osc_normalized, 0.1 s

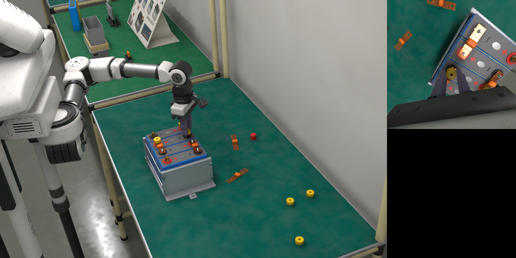R 592 261 155, 0 0 -100, -45 -89 0, 23. Base. Camera 643 -1204 1160, -2 82 -57, 100 -4 -8

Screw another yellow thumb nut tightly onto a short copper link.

[0.000, 0.000, 0.000, 0.003, -0.005, -0.316, 0.76, 0.000, 0.000, 0.000]
